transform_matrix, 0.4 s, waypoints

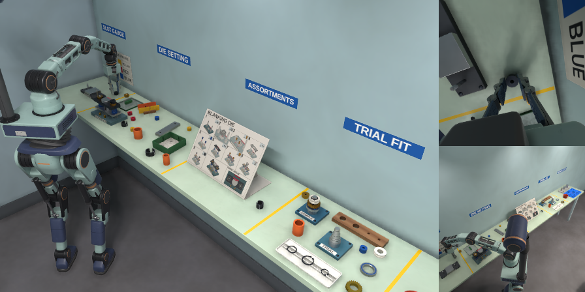R 709 -82 32, 1 1 -100, 70 -71 0, 31. Base. Camera -1578 -991 1089, 84 8 -53, 10 -100 0
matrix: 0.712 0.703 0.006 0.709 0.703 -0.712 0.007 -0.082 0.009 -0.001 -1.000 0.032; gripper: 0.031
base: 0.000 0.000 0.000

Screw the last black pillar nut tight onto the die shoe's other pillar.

matrix: 0.563 0.827 0.007 0.684 0.827 -0.563 0.007 -0.082 0.010 0.002 -1.000 0.172; gripper: 0.000
